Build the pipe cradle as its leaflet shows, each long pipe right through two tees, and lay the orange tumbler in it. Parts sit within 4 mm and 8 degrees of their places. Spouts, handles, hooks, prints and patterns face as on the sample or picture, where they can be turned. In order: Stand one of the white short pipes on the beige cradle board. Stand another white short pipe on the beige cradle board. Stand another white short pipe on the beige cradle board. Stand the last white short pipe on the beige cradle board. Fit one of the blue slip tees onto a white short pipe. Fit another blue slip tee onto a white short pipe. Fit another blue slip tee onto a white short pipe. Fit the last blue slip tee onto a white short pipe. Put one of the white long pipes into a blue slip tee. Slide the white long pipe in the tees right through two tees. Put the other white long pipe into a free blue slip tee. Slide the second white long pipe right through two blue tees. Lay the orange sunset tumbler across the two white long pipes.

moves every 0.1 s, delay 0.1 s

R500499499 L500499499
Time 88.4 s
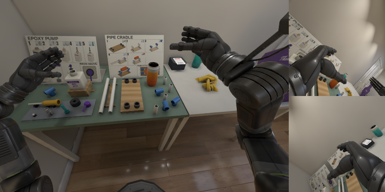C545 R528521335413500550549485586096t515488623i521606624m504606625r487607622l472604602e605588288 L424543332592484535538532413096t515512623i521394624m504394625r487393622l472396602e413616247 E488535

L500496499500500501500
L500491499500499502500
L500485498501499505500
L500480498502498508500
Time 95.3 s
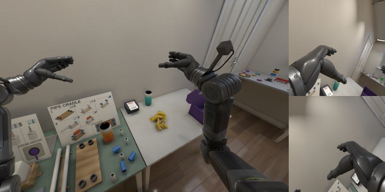C535 R523528357413501549548485586096t515488623i521606624m504606625r487607622l472604602e571607301 L419537353588520543527551419096t515512623i521394624m504394625r487393622l472396602e391600258 E488535

B536471459
B527478468
R498497494501500500500 L498498495500500500500 B519485478
B510493488
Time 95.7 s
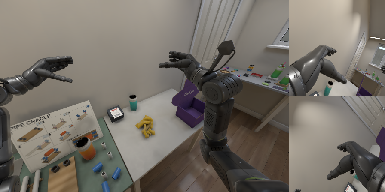C535 R523528356413500549548485586096t515488623i521606624m504606625r487607622l472604602e573607301 L419537352588521542527551419096t515512623i521394624m504394625r487393622l472396602e391600262 E488535

hold
hold
hold
hold
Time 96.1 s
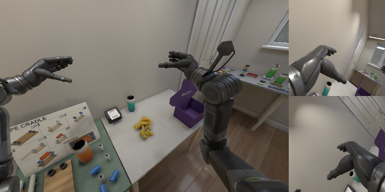C535 R523527356413500549548485586096t515488623i521606624m504606625r487607622l472604602e574608304 L419537353588520543527552419096t515512623i521394624m504394625r487393622l472396602e393600264 E488535

hold
hold
hold
hold
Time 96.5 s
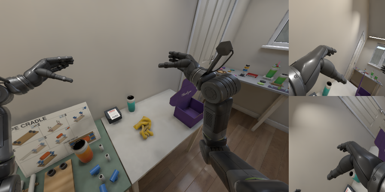C535 R523528357413500549548485586096t515488623i521606624m504606625r487607622l472604602e573608303 L419537354588521542527551419096t515512623i521394624m504394625r487393622l472396602e392600264 E488535

hold
L500498498
L501499499
E508502
E529506
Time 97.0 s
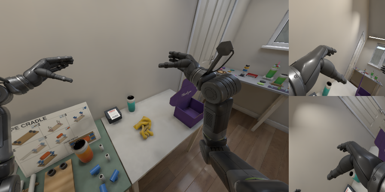C535 R523528357413500549548485586096t515488623i521606624m504606625r487607622l472604602e574608303 L419537354588521542527551419096t515512623i521394624m504394625r487393622l472396602e393600264 E488535

E560513
E593520
E622526
E642531
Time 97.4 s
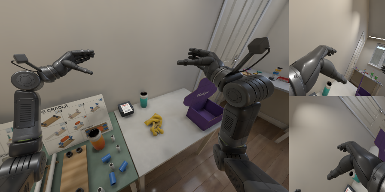C538 R556526347428500570569485571096t515488623i521606624m504606625r487607622l472604602e591606282 L455536371596521518505551414096t515512623i521394624m504394625r487393622l472396602e406599291 E503538

E653533
E652533
E640530
E619526
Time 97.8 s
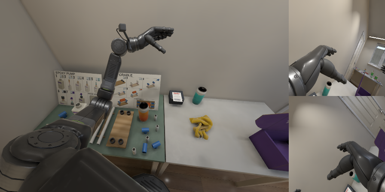C546 R616523292484500599598485516096t515488623i521606624m504606625r487607622l472604602e606603219 L549533371588521458453551428096t515512623i521394624m504394625r487393622l472396602e462596336 E539546

E588519
E553512
hold
hold
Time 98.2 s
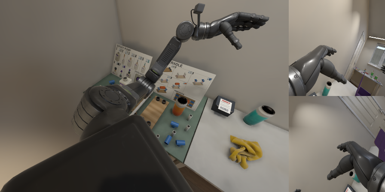C551 R631522249519500598597485481096t515488623i521606624m504606625r487607622l472604602e596602184 L595531347568521430431551449096t515512623i521394624m504394625r487393622l472396602e501594344 E560551

hold
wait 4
Lr500502500
Li501500500m501500500r500520501l501508504
Li502500500r501551487l503537506
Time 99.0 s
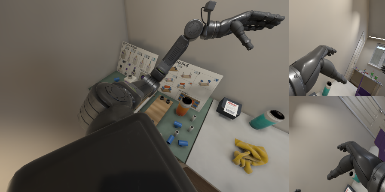C551 R631522245522500597596485478096t515488623i521606624m504606625r487607622l472604602e594602181 L599531344566521427430551451096t515512623i521394624m504394625r487395622l472396602e505594344 E561551

Li502500500m502500500r502561457l507561486
Lr502539448l506551460
Lr502513465l504524457
Lr501501488l500503472
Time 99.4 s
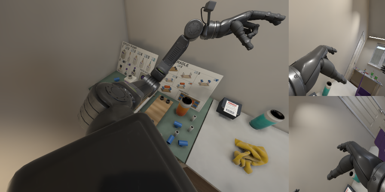C551 R631522245522500597596485478096t515488623i521606624m504606625r487607622l472604602e594602181 L599531344566521427430551451096t515512623i523395624m506394625r490460575l479461578e505594344 E561551

Ll500500492
L499498499t500498501i500506501m500503500r500499496l500499496
L499493499502500500500t500492501i500511501m500508500
L498488498504500501500t500489501i500514500m500512500
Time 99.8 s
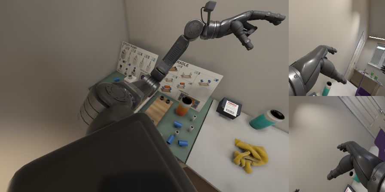C551 R631522245522500597596485478096t515488623i521606624m504606625r487607622l472604602e594602181 L599531344566521427430551451096t515511623i523399625m506396625r490460567l479461561e505593344 E561551

L497486496509501502500t500487501i501512500m500512500
L495489493513502503500t500488500i501512500m500512500
L493499489516503504500t500488500i500513500m500512500
L491511486518504505500t500489500i500512500m500512500
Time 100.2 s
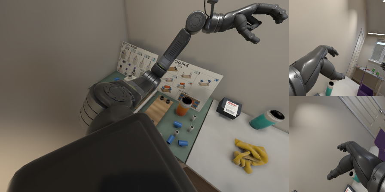C551 R631522245522500597596485478096t515488623i521606624m504606625r487607622l472604602e594602181 L598527342564532430427555459066t515495625i524416625m506412625r490459566l479461560e506587348 E561551

L489522484519504505500t500489500i500505500m500512500
L488529483519505505500t500491500i500503500m500505500
L489536482519505506500t500497500m500504500
L489540482518506506500t500497500
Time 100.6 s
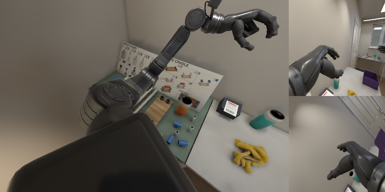C551 R631522245522500597596485478096t515488623i521606624m504606625r487607622l472604602e594602181 L594536337558551436422558476044t515483625i524424625m506424625r490459566l479461560e502587349 E561551

L489543482518506506500t500495499i500504499m500504499r500500499l500500499
L488547481518507506500t500499500i500501500m500501500r500501500l500501500
L488550481518507507500
L489551482517507507500
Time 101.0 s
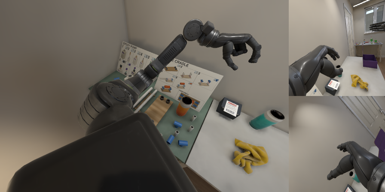C551 R631522245522500597596485478096t515488623i521606624m504606625r487607622l472604602e594602181 L589556330547572449416554499038t515480624i524427625m506427625r490460566l478461560e493592349 E561551

L489552482516508507500
L490552483515508507500
L490553483514508507500
L490553484514507507500
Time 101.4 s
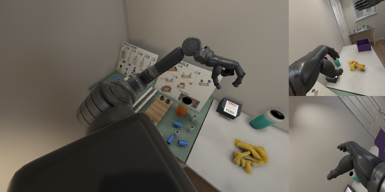C551 R631522245522500597596485478096t515488623i521606624m504606625r487607622l472604602e594602181 L585578324534586462412543519039t515481625i524426625m506426625r490460566l478461560e486596348 E561551

L490554484514507507500
L491553485513507508500
L492553486512507508500
L492553486511507507500
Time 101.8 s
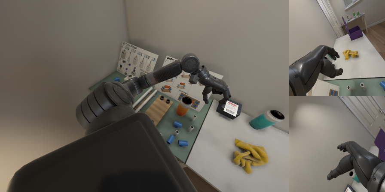C551 R631522245522500597596485478096t515488623i521606624m504606625r487607622l472604602e594602181 L581601318522595476411529534039t515481625i524426625m506426625r490460566l478461560e482600346 E561551

L493554487511507507500
L493556487511507508500
L494555489510507508500
L495554490509507507500e502513488
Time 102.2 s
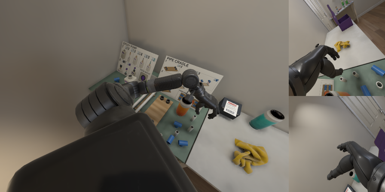C551 R631522245522500597596485478096t515488623i521606624m504606625r487607622l472604602e594602181 L578623314510599489413514547039t515481625i524426625m506426625r490460566l478461560e481604342 E561551

L497547493508506506500
L498539495506504505500
L498528497504503503500
L499517499
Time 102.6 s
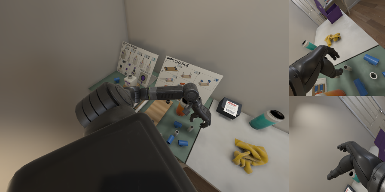C551 R631522245522500597596485478096t515488623i521606624m504606625r487607622l472604602e594602181 L576642312501600498416502554039t515481625i524426625m506426625r490460566l478461560e482608339 E561551

L499507499501501500500
L499502500501500500500
hold
hold
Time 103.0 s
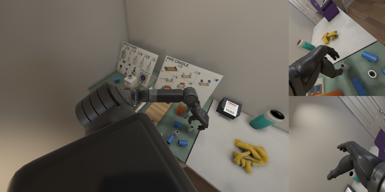C551 R631522245522500597596485478096t515488623i521606624m504606625r487607622l472604602e594602181 L576645312500600500416500555039t515481625i524426625m506426625r490460566l478461560e482608338 E561551

L499502500
L498507501
L497516501
L497522501500499501500
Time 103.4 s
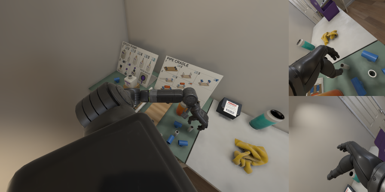C551 R631522245522500597596485478096t515488623i521606624m504606625r487607622l472604602e594602181 L576646312500600500416500555039t515481625i524426625m506426625r490460566l478461560e481608338 E561551

L497525500
L499523500500500500500
L499518500
L500511500
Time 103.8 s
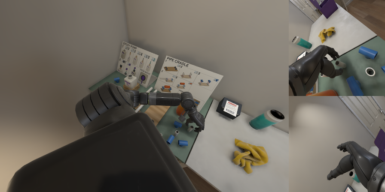C551 R631522245522500597596485478096t515488623i521606624m504606625r487607622l472604602e594602181 L575656312499600500416499554039t515481625i524426625m506426625r490460566l478461560e480610336 E561551

hold
L500501500
hold
L499499499
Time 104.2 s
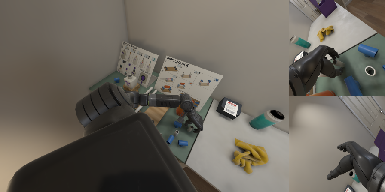C551 R631522245522500597596485478096t515488623i521606624m504606625r487607622l472604602e594602181 L575659313500600500416500554039t515481625i524426625m506426625r490460566l478461560e480611335 E561551

hold
hold
L500495500
L500491500
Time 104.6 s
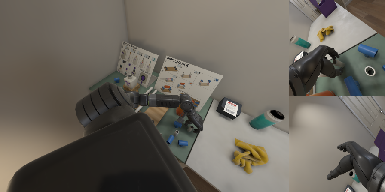C551 R631522245522500597596485478096t515488623i521606624m504606625r487607622l472604602e594602181 L575659312500600500416500554039t515481625i524426625m506426625r490460566l478461560e480611335 E561551

L500482500
L499476500
L499473500
L499475500
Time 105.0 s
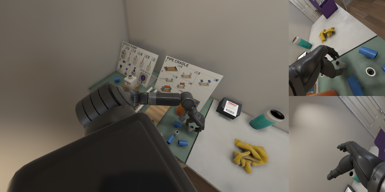C551 R631522245522500597596485478096t515488623i521606624m504606625r487607622l472604602e594602181 L575652313500600500416500554039t515481625i524426625m506426625r490460566l478461560e480609337 E561551

L500481499
L500488499
L499494499
hold
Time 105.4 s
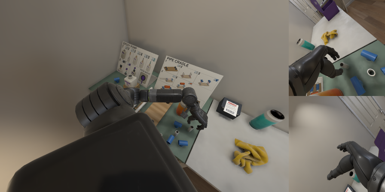C551 R631522245522500597596485478096t515488623i521606624m504606625r487607622l472604602e594602181 L575645312500600500416500554039t515481625i524426625m506426625r490460566l478461560e481608339 E561551

hold
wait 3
L500500500
hold
hold
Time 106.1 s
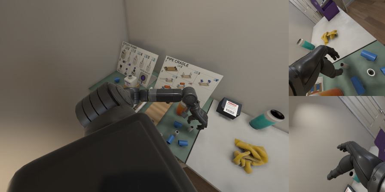C551 R631522245522500597596485478096t515488623i521606624m504606625r487607622l472604602e594602181 L575645313500600500416500554039t515481625i524426625m506426625r490460566l478461560e481608339 E561551

hold
L501495499500500499500
L503492500501500497500
L507490500502500493500
L512490500503500489500
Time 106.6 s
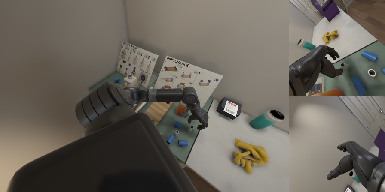C551 R631522245522500597596485478096t515488623i521606624m504606625r487607622l472604602e594602181 L576644313502600501416501554039t515481625i524426625m506426625r490460566l478461560e481608339 E561551

L523491500504500487500
L533494501503500488500
L539499501500500497500
L538503502498500507500
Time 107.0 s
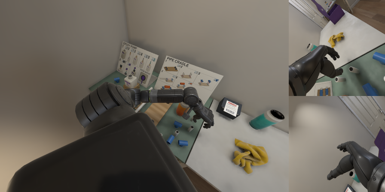C551 R631522245522500597596485478096t515488623i521606624m504606625r487607622l472604602e594602181 L587641313517598505417512555039t515481625i524426625m506426625r490460566l478461560e487609336 E561551

L531505501497500512500
L521506500497500512500
L510507500498500508500
L504506500499500504500
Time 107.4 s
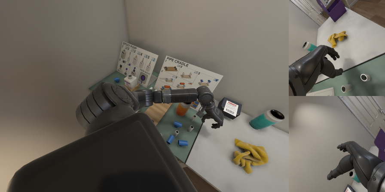C551 R631522245522500597596485478096t515488623i521606624m504606625r487607622l472604602e594602181 L598644314502600501416502555039t515481625i524426625m506426625r490460566l478461560e502607334 E561551

L500504500
hold
hold
hold
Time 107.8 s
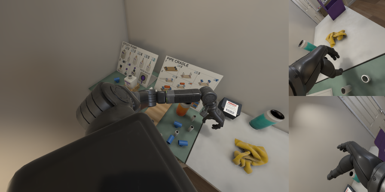C551 R631522245522500597596485478096t515488623i521606624m504606625r487607622l472604602e594602181 L599645314500600500416500555039t515481625i524426625m506426625r490460566l478461560e503607334 E561551

L498496500500500499500
L495492499501500497500
L489490499502500493500
L482490499503500490500
L470492499503499488500
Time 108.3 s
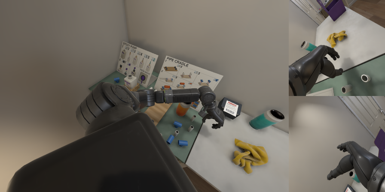C551 R631522245522500597596485478096t515488623i521606624m504606625r487607622l472604602e594602181 L596643314507600502416504555039t515481625i524426625m506426625r490460566l478461560e496608335 E561551

L461494498503500489500
L458499497501500498500
L464503498498500508500
L475506499496500513500
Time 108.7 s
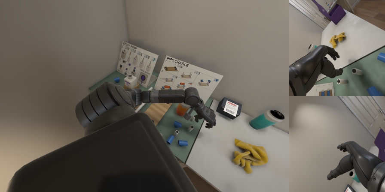C551 R631521245522500597596485478096t515488623i521606624m504606625r487607622l472604602e595602181 L583641313515599505417510554039t515481625i524426625m506426625r490460566l478461560e481608338 E561551

L484508500496500512500
L492508500497500508500
L495508499499500505500
L497504499
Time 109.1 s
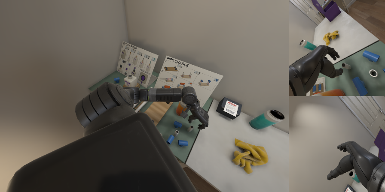C551 R631522245522500597596485478096t515488623i521606624m504606625r487607622l472604602e594602181 L576645313501600500416501554039t515481625i524426625m506426625r490460566l478461560e481607339 E561551

L498501500500500501500
hold
L500499500
hold
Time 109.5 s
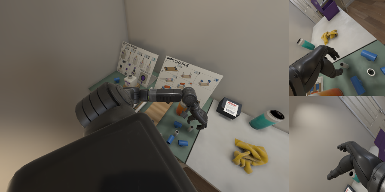C551 R631522245522500597596485478096t515488623i521606624m504606625r487607622l472604602e594602181 L575646313500600500416500554039t515481625i524426625m506426625r490460566l478461560e481607339 E561551

hold
L500503499
L500507499
L500515499
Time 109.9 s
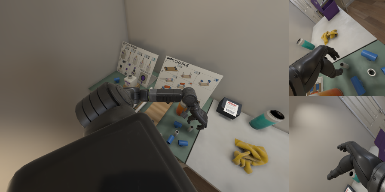C551 R631522245522500597596485478096t515488623i521606624m504606625r487607622l472604602e594602181 L576647313500600500416500554039t515481625i524426625m506426625r490460566l478461560e481608339 E561551

L500521499
L499525499500501499500e497509490
L499523499
L500517500
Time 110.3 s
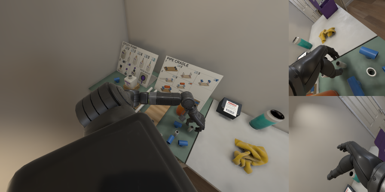C551 R631522245522500597596485478096t515488623i521606624m504606625r487607622l472604602e594602181 L576656313500600500416500555039t515481625i524426625m506426625r490460566l478461560e480611335 E561551

L500510500
L500504499
hold
hold
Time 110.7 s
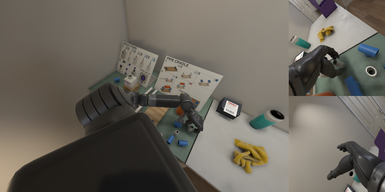C551 R631522245522500597596485478096t515488623i521606624m504606625r487607622l472604602e594602181 L576660312501600500416500555039t515481625i524426625m506426625r490460566l478461560e480612335 E561551

hold
L499495500
L499490500
L500482500
L500476500
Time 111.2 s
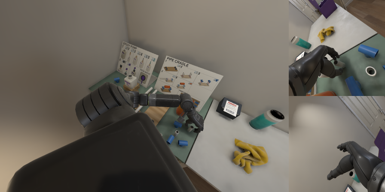C551 R631522245522500597596485478096t515488623i521606624m504606625r487607622l472604602e594602181 L576656313501600500416500555039t515481625i524426625m506426625r490460566l478461560e480611336 E561551

L500473500
L499475500
L499482499
L499487499
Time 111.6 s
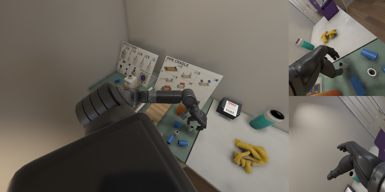C551 R631522245522500597596485478096t515488623i521606624m504606625r487607622l472604602e594602181 L576648313501600500416501555039t515481625i524426625m506426625r490460566l478461560e481609338 E561551

hold
hold
hold
L501495500501500499500
L503492500501499497500
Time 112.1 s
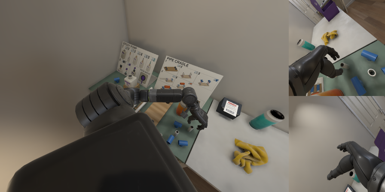C551 R631522245522500597596485478096t515488623i521606624m504606625r487607622l472604602e594602181 L576646313501600500416500555039t515481625i524426625m506426625r490460566l478461560e481608338 E561551

L507489500502499493500
L512490500503500490500
L523492500504500488500
L533495501503500489500
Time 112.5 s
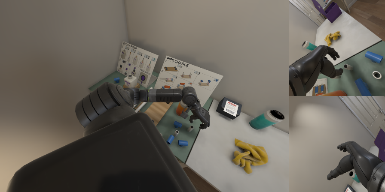C551 R631522245522500597596485478096t515488623i521606624m504606625r487607622l472604602e594602181 L579642313509600503416506554039t515481625i524426625m506426625r490460566l478461560e481608338 E561551

L538499502500500498500
L537502503498500508500
L529505502497500512500
L519506501497500511500
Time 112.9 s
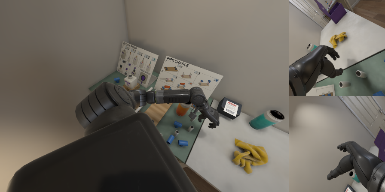C551 R631522245522500597596485478096t515488623i521606624m504606625r487607622l472604602e594602181 L595642314510599503416506554039t515481625i524426625m506426625r490460566l478461560e497608335 E561551

L509507500498500508500
L504506500499500504500
L500504500
hold
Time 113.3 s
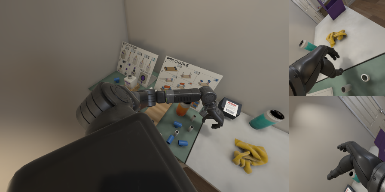C551 R631522245522500597596485478096t515488623i521606624m504606625r487607622l472604602e594602181 L598645314500600500416500554039t515481625i524426625m506426625r490460566l478461560e503607334 E561551

L499500500500499500500
hold
hold
hold
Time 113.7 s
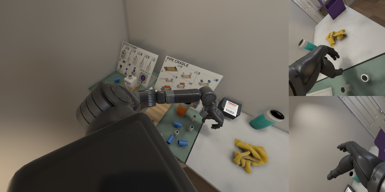C551 R631522245522500597596485478096t515488623i521606624m504606625r487607622l472604602e594602181 L598646314500600500416500554039t515481625i524426625m506426625r490460566l478461560e503607334 E561551

L497495499500500499500
L495491499501500497500
L489489499502500493500
L483490499503501489500
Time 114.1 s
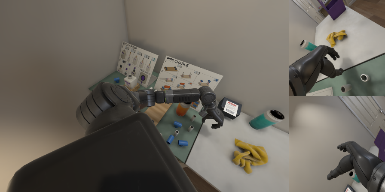C551 R631522245522500597596485478096t515488623i521606624m504606625r487607622l472604602e594602181 L596643314504600501416503554039t515481625i524426625m506426625r490460566l478461560e499607335 E561551

L471492499503501488500
L462494497503500489500
L460498497501500498500
L464503497498501507500
